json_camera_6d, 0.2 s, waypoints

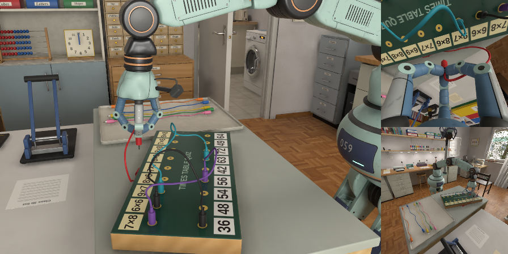R -119 17 731, -6 93 36, -76 19 -62, 3, tips 0 -10 131, 9 5 131, -8 3 131. Base. Camera 436, 0 -93 -37
{"arm": {"position": [-0.119, 0.017, 0.731], "rotation": [0.645, 0.311, -0.698, -0.762, 0.188, -0.620], "gripper": 0.003, "thumb": [0.000, -0.010, 0.131], "index": [0.009, 0.005, 0.131], "middle": [-0.008, 0.003, 0.131]}, "base": [0.000, 0.000, 0.000]}

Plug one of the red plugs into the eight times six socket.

{"arm": {"position": [-0.110, 0.045, 0.740], "rotation": [0.646, 0.291, -0.706, -0.763, 0.224, -0.606], "gripper": 0.000, "thumb": [0.000, -0.006, 0.128], "index": [0.002, 0.001, 0.126], "middle": [-0.001, 0.000, 0.125]}, "base": [0.000, 0.000, 0.000]}
